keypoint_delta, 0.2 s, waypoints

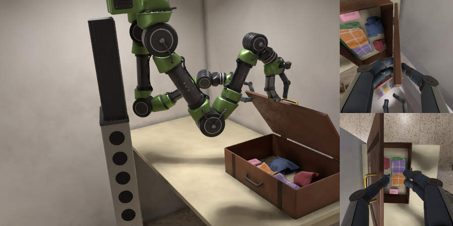R 398 388 1275, 15 97 -21, -85 2 -53, 30, tips 0 -24 146, 12 23 147, -12 23 147. L 341 456 1535, 71 60 -37, 70 -63 33, 9, tips 0 14 145, 12 -13 147, -12 -11 146. Base. Camera 815, -3 31 95, 100 9 0

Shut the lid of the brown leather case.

R533487535484503489483495491t500501500i500500500m500500499 L499500500494504498507493504t500489496i500510495m500509496 B500500500
